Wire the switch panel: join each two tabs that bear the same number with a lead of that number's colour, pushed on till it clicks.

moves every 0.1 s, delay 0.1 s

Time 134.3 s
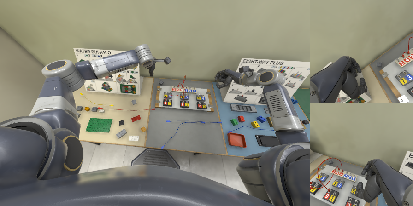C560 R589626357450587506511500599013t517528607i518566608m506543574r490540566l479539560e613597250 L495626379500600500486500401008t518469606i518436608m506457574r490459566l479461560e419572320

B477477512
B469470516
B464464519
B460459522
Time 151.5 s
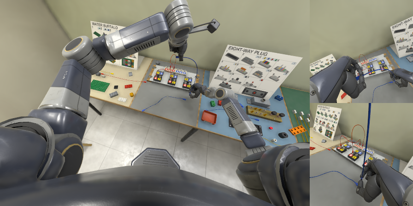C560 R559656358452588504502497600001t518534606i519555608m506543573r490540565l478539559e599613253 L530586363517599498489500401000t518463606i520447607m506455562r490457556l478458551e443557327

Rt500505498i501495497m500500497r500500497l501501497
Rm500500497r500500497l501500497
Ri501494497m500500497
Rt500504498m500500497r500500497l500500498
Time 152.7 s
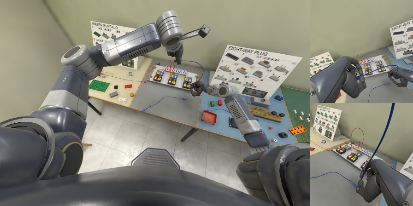C560 R561648358456590503501497600000t518534606i520554609m506544564r490541557l478541552e603608255 L528594363530595497489500401000t519463607i521448608m506455562r490457556l478458551e433569325

R507461499499499494500e516479511 L491534500499500484500
R506458499499499493500e516477513 L493537499498500484500
R505455500499499492500e516473517 L497538498498500484500
R503453500499499490500e515468521 L502540498499500485500
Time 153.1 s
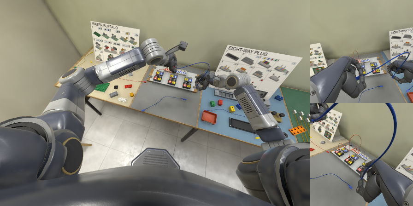C560 R565633358463593501500499600000t518534606i520554609m506545563r490543556l478542551e609601258 L526607363549587495489500401000t519463607i521448608m506455562r490457556l478458551e424583319

R500452500498499488500e513464525 L506541498499499486500
R498453501498499487500e510462527 L509541498499499488500
R496456501498498488500e506461528 L511538498499500491500
R496461500499498489500e503464524 L511533498500500493500
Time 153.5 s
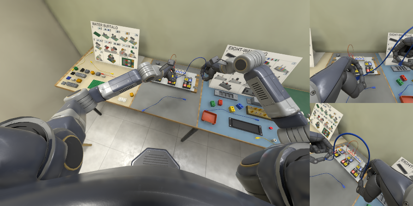C560 R566613358480598499499501600000t518534606i520554609m506545563r490543556l478542551e615586268 L530624363566575493490500401000t519463607i521448608m506455562r490457556l478458551e421600308

R496468500499499490500 L510528497500500494500
R497476500499499493500 L508520497499500495500
R498483500499499495500 L505513498500500497500
R498490499 L503507499500500498500t500497499i499504497
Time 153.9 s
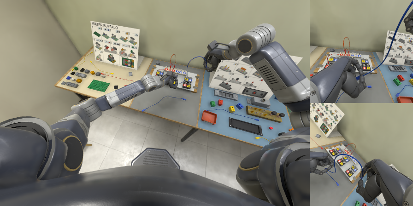C560 R565598359495600496497504600000t518534606i520554609m506545563r490543556l478542551e616571277 L535637362573568492489500401000t519463607i521448608m506455562r490457556l478458551e425608302

R499495499500500499500 L501503499t500500501i500501500
Lt500502500i500498500
Lt500503500i501497500
Lt500505501i500496500
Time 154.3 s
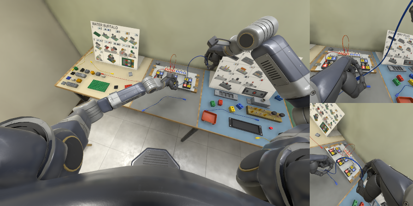C560 R565596359497600496497504600000t518534606i520554609m506545563r490543556l478542551e615571278 L536639362574567492489500401000t518463607i521447608m506455562r490457556l478458551e425609302

Lt499509500i499488500m500501504r500500503l500501503
Li498489500m500502507r500501504
Lt499505500m500501508r500502507l501502506
Lt500501499i498497500m500501507l500501503
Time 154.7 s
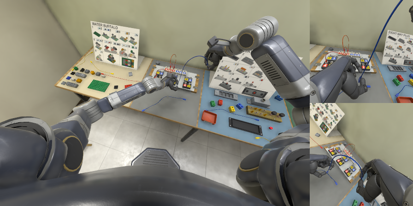C560 R565596359497600496497504600000t518534606i520554609m506545563r490543556l478542551e615571278 L536639362574567492489500401011t518472607i519435608m506456567r490458559l478459553e425608302

Lm500500505r500500504l500500503
L497499499t500500499r500500502l500500502
Rt502506497i500492494 L494499500501500502500m500500502r500500502
L490499500501500504500
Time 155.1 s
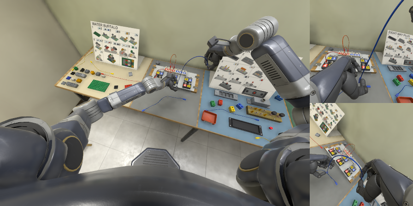C560 R565596359497600496497504600000t518534606i520554609m506545563r490543556l478542551e615571278 L535639362574567492489500401012t518472606i518434608m506457573r490459564l478460557e425608302

L485499501501500506500r500500502l501500501
L479499501501500507500e488491504
L475499501501500509500e485488504
L472499502501500510500l500501501
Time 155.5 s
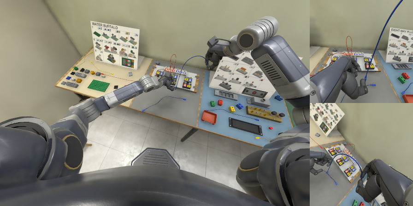C560 R565596359497600496497504600001t519534606i519555608m506545563r490543556l478542551e615571278 L529639363568573493489501401012t518473606i518434608m506457574r490459566l479460559e422606302

L472499501501500510500
L475499501501500510500
L478499501501500509500
L483499501500500506500e492490504
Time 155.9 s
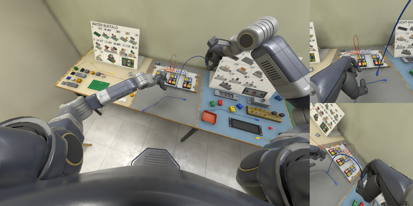C560 R565596359497600496497504600001t519534606i519555608m506545563r490543556l478542551e616571278 L517639364556583495489501401012t518473606i518434608m506457574r490459566l479461560e416602302

L488499500500500504500
L492499500500500503500
hold
hold
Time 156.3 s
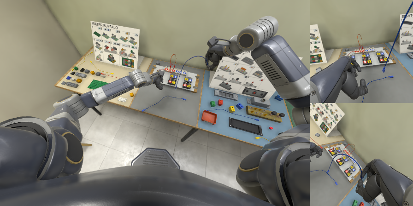C560 R565596359497600496497504600001t519534606i519555608m506545563r490543556l478542551e615571278 L511639365550586495490500401012t518473606i518434608m506457574r490459566l479461560e413599303

hold
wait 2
L501499499
hold
hold
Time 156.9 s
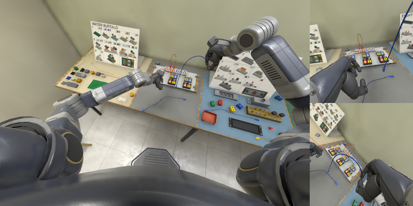C560 R565596359497600496497504600001t519534606i519555608m506545563r490543556l478542551e615571278 L511639365550586495489500401012t518473606i518434608m506457574r490459566l479461560e413599303

hold
L505502501500503500500
Rt499507497 L511505502500506500500
R499500499 L520508504500511500500
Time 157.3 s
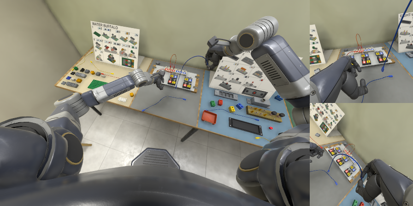C560 R565596359497600496497504600001t519534606i519555608m506545563r490543556l478542551e616571278 L513640365550587493486500401012t518473606i518434608m506457574r490459566l479461560e414599304

L528510504500514500500
L532509502500513500500e524487521
L532507499500510500500e525490517
L528504495500506500500e523496511
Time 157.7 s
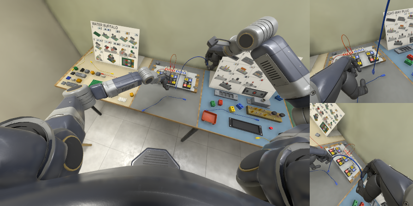C560 R565596359497600496497504600001t518534607i519555608m506545563r490543556l478542551e615571278 L525644366547587483468499405012t518473606i518434608m506457574r490459566l479461560e421594311

L523501492e519500506
L515499493e513500504
L508499495
L503499498
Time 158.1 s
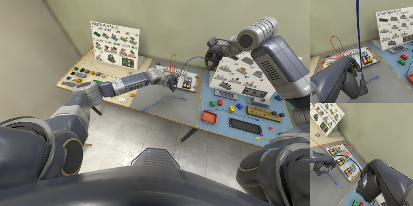C560 R565596359497600496497504600001t518534607i519555608m506545563r490543556l478542551e615571278 L534645364546587482465499406012t518473606i518434608m506457574r490459566l479461560e429594315

hold
hold
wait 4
L498500498
hold
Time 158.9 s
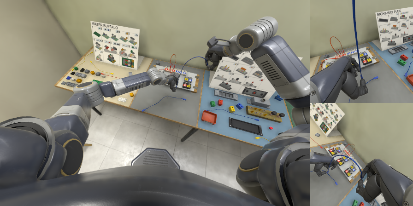C560 R565596359497600496497504600001t518534607i519555608m506545563r490543556l478542551e615571278 L535645364547587482465499406012t518473606i518434608m506457574r490459566l479461560e430594315

L499499499
hold
hold
L500500497501501499500
L500500496t500496500i500504500
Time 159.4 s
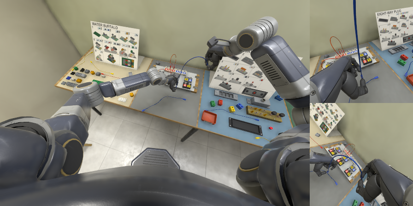C560 R565596359497600496497504600001t518534607i519555608m506545563r490543556l478542551e615571278 L535645364547587482465499406012t518473606i518434608m506457574r490459566l479461560e430594315

L500500496500500499500t500495500i500505500
Li500505500
Li501505500
Lt500498500i501505500
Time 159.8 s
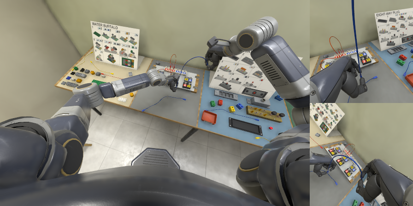C560 R565596359497600496497504600001t518534607i519555608m506545563r490543556l478542551e615571278 L535645363548586482464500407005t518468606i518439608m506457574r490459566l479461560e429595314

Li501505500
Lt500498500i500505500
Lt500497500i500505500
Lt500499500i500501499
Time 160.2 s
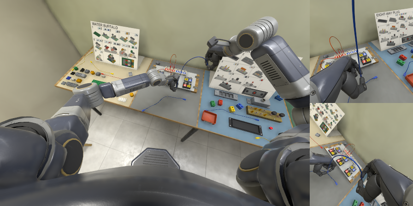C560 R565596359497600496497504600001t518534607i519555608m506545563r490543556l478542551e615571278 L535645363548586482464500407000t517466607i519444609m506457574r490459566l479461560e429595314

Lt500499499i500502498m500500499r500500499l500500499
Lt501497498i501504497m500500497r500500497l501500497
hold
Lt500496498i501505498m500500497r500500497
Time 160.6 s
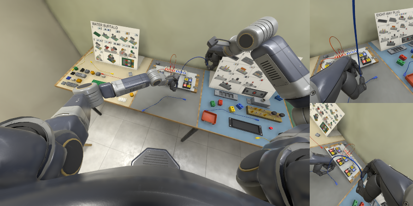C560 R565596359497600496497504600001t518534607i519555608m506545563r490543556l478542551e615571278 L535645363548586482464500407000t518466606i519445608m506457572r490459564l479461558e429595314

Lm500500497r500500497l501500497
Lm500500497
Li501505497m500500497r500500497
L499499499m500500497r500500497l500500498
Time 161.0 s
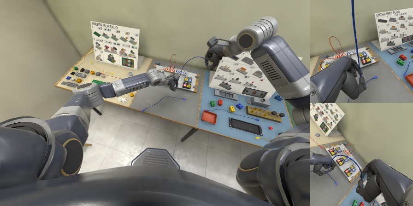C560 R565596359497600496497504600001t518534607i519555608m506545563r490543556l478542551e615571278 L535645363548586482464500407000t517465606i519445608m506457568r490460561l480461555e429595314

R500501500501502501500 L499497501
R501505501502503502500 L499495503500501500500m500500497r500499497l500499498
R502510503503505505500 L500492506
R502514504503508507500 L500489509501502500500
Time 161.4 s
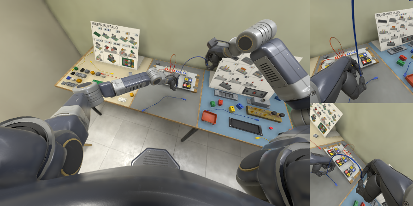C560 R566599360493600499501501600001t518534607i519555608m506545563r490543556l478542551e616574276 L535643364547586481464500407000t517465606i519445608m506457565r491459558l479460552e430593315

R504518506504510509500 L500487512501503500500t501496498m500499499r499499499l500499499
R504521507506511510500e498524487 L499486514501503500500
R505522507506512510500 L499484514
R504522507506512510500 L500484513500502501500
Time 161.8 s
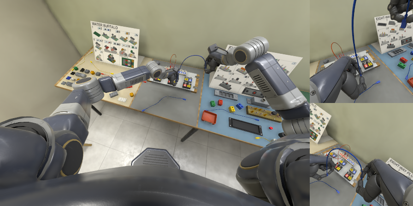C560 R567606363481598507515496599001t518534607i519555608m506545563r490543556l478542551e615581272 L535638370546586481460501408000t518465606i519445608m506456564r490458557l479459551e431590317

R504522507506512511500 L499484514501503501500
R504522507506512511500 L499485514501503500500
R505522507506512510500 L499485514501503500500
R504522507505511510500e488523488 L499485514e509489506
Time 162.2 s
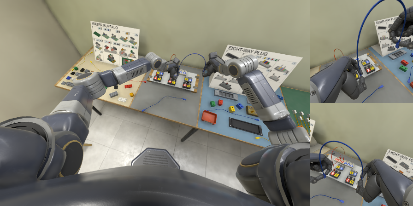C560 R569616367467592520534492594001t518534607i519555608m506545563r490543556l478542551e611594265 L535632376545587479456501410000t518465606i519445608m506456564r490458557l479459551e434586320

R503519506505510509500e488520490 L499486513500502500500
R502516505505509507500e488519492 L500488510500502500500
R502512503503507505500 L499491507501501500500
R501507501502504503500 L499494503501501500500
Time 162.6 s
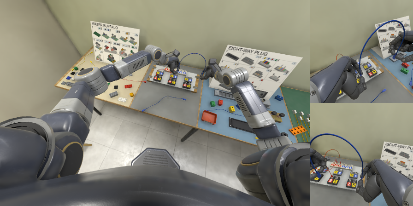C560 R570625371459586532549491587001t518534607i519555608m506545563r490543556l478542551e605605260 L535626382544587479454502411000t518465606i519445608m506456564r490458557l479459551e437581322

R500502500501502502500 L499497501
hold
L499499499
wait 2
B505499503
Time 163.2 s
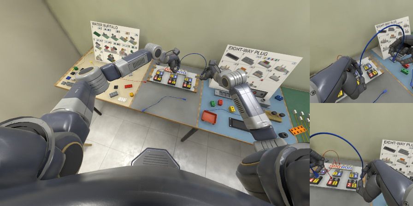C560 R571626371458584534551491586001t518534607i519555608m506545563r490543556l478542551e604606259 L536625383544587479453502412000t518465606i519445608m506456564r490458557l479459551e438581322

B514497508
B525496514
Rt499506497i502492495 B534494518
B541493522
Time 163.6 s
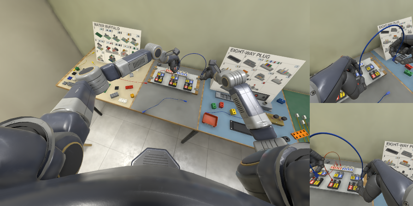C560 R571625372458584534551491586001t518534607i519555608m506545563r490543556l478542551e605606264 L536625384544587479453502412000t518465606i519445608m506456564r490458557l479459551e439581326

B546492525
B549492527
B550492528
B548493527
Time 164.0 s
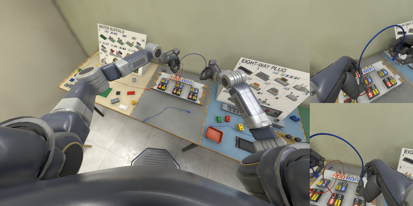C560 R570626372458585533551491586001t517534606i520555608m506545563r490543556l478542551e604606259 L536626383544587479453502412000t518465606i519445608m506456564r490458557l479459551e438581322

B545493525
R498499498 B540494522
B532494519
B523496514
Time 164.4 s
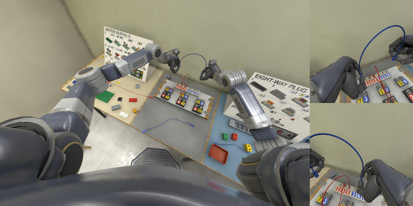C560 R570626371458585533551491586001t517534606i520555608m506545563r490543556l478542551e604606258 L535626382544587478453502412000t518465606i519445608m506456564r490458557l479459551e438581321

B514497508
hold
hold
hold
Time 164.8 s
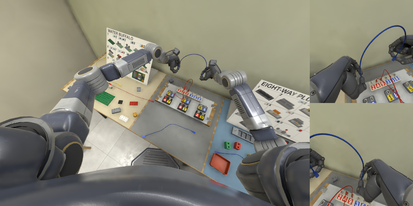C560 R570626370458585533551491586001t517534606i520555608m506545563r490543556l478542551e604606258 L535625382544587479453502412000t518465606i519445608m506456564r490458557l479459551e437581321

hold
hold
hold
hold
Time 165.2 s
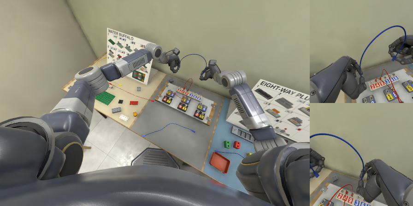C560 R570626371458585533551491586001t517534606i520555608m506545563r490543556l478542551e604606259 L536625383544587479453502412000t518465606i519445608m506456564r490458557l479459551e438581322

hold
hold
Rt501506497
hold
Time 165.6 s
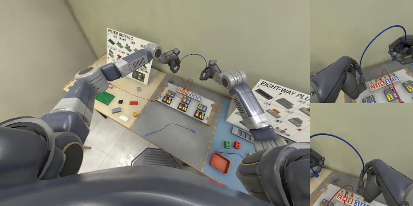C560 R570626371458585534551491586001t517534606i520555608m506545563r490543556l478542551e604606259 L536625383544587479453502412000t518465606i519445608m506456564r490458557l479459551e438581322

R499501500t501507497 Lt500495498i501507496r500499500l500499500
R499506499t501507497i500491494 Lt500493497i501508495m500499499r500499499
R499512498 L499500498
R499520499 L499501498t501494498i502507496r500499499
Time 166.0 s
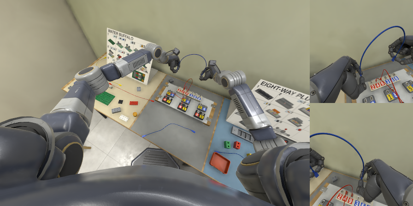C560 R570627371458585533551491586001t517534606i519555608m506545563r490543556l478542551e604607259 L536625383544587479453502412000t518466606i519445608m506456564r490458557l478458551e438581322

R499528499 L500503499t500497499i501505497
R499533499e491510494 L500505499m500500501r500500501
R500535499e491509495 L499507499l500501501
R500534499e490509496 L499509499m500501502
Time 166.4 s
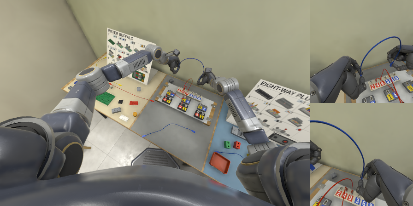C560 R570639371458584533551491586001t517534606i519555608m506545563r490543556l478542551e600611256 L536627383544587479453502412001t517466606i519445608m506455563r490457556l478458551e438582322

R499533499e490509497 L499509498
R499533499e491508498 L499509498
R499532498e492507499 L499509499
R499528499e493505501 L499507499t501496498
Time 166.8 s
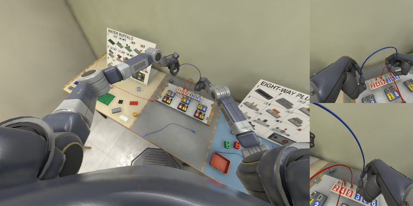C560 R570656371458584533551491586001t517534606i519555608m506545563r490543556l478542551e595616254 L536632383544587479453502412000t517466607i519445608m506456565r490457557l478459552e439584321

R500523499e494504502 L499506499t501495498i501506497m500500499
R499516499e495503502 L500504499
R499509499e497501502 L500502498m500499499r500500499l501499499
Re499500502
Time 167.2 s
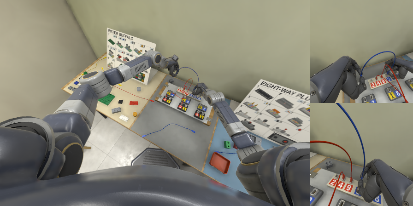C560 R571665371458584533551491586001t517534606i519555608m506545563r490543556l478542551e593617254 L536634383544587479453502412000t518466607i519445608m506456564r490457557l478459552e440585321

hold
R499499499
hold
R499498499 L499497499
R500494499 L499494499
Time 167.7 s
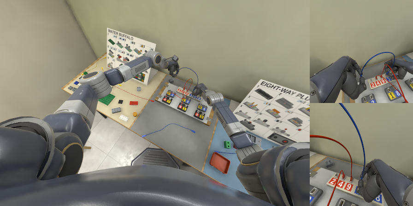C560 R570666371458585533551491586001t517534606i519555608m506545563r490543556l478542551e593617254 L536635383544587479453502412001t518466607i519446608m506455564r490457556l479458551e440586321

R500488499 L499488499
R499480499 L499480499
R499472499 L499473499
R500466499e510492503 L499467498
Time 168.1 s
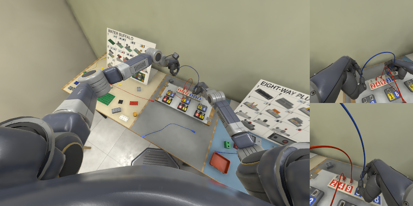C560 R570661371458584534551491586001t517534606i519555608m506545563r490543556l478542551e594617254 L536630383544587479453502412001t518466607i519446608m506455564r490457556l479458551e439583321

R500463499e512490505 L499463498499501501500
R499462499e512489506 L499461499
R499463499e511489507 L499463499500500500500
R499467499e510490508 L499467499
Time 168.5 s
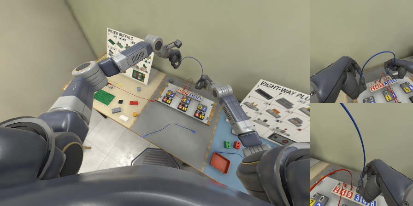C560 R571646371458585534551491586001t517534606i519555608m506545563r490543556l478542551e598613255 L536615383543587478453501412001t518466607i519446608m506455564r490457556l479458551e438576324

R499473499e508491507 L499473499
R499481499e506493506 L499481499
R499488499e504495504 L499488499
L500494498
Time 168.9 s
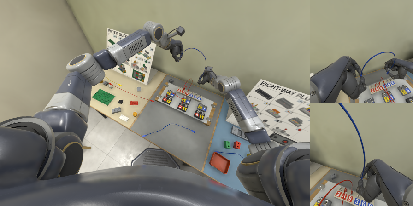C560 R571633371458585533551491586001t517534606i519555608m506545563r490543556l478542551e602609257 L536602383543588478453501412001t518466607i519446608m506455564r490457556l479458551e437569325

R499498500
hold
R499499499
hold
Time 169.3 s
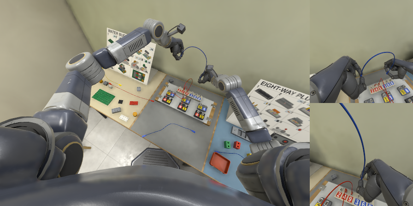C560 R570633371458585533551491586001t517534606i519555608m506545563r490543556l478542551e602609257 L536602383543588478453501412001t518466607i519446608m506455564r490457556l479458551e437569325

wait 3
R496498498500500499500 L495501498
R493496498 L491502498500499499500
R489494497499499498500 L485504497499498498500e486503497
R485492497499497497500 L480506495499498498500
